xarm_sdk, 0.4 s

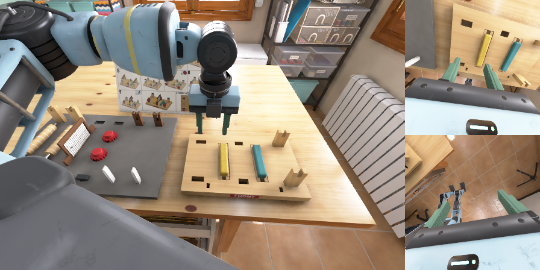R 326 -378 270, 0 0 -100, 0 -100 0, 110. L 463 144 160, 2 1 -100, 35 -94 0, 54. Base. Head 24 45. Camera 144 33 473, 65 29 -71, 40 -91 0
right.set_servo_cartesian([325.8, -377.9, 269.6, -179.9, 0.0, 0.1])
right.set_gripper_position(850)
left.set_servo_cartesian([462.7, 144.3, 160.2, 179.9, -1.5, 20.3])
left.set_gripper_position(420)
base.move(0.0, 0.0, 0.0)
head.move(23.9, 44.9)

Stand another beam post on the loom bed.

right.set_servo_cartesian([325.8, -377.8, 269.8, -180.0, 0.0, 0.1])
left.set_servo_cartesian([457.2, 267.9, 152.8, 180.3, -1.9, 20.3])
base.move(-0.1, 0.1, 0.0)
